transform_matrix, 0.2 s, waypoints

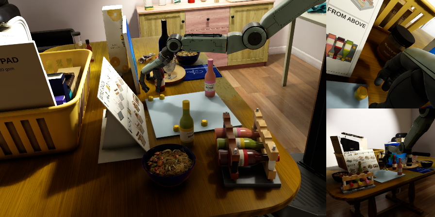R 687 -478 62, 0 0 -100, 68 -73 0, 36, tips 19 28 149, 31 83 150, 8 84 150, -13 49 80. Base. Camera 1233 747 666, -39 -79 -47, -88 47 -6
matrix: 0.730 0.683 0.000 0.687 0.683 -0.730 -0.002 -0.478 -0.002 0.001 -1.000 0.062; gripper: 0.036; thumb: 0.019 0.028 0.149; index: 0.031 0.083 0.150; middle: 0.008 0.084 0.150; ring: -0.013 0.049 0.080
base: 0.000 0.000 0.000

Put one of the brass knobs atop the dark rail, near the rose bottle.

matrix: 0.730 0.684 0.000 0.695 0.684 -0.730 -0.002 -0.471 -0.002 0.001 -1.000 0.057
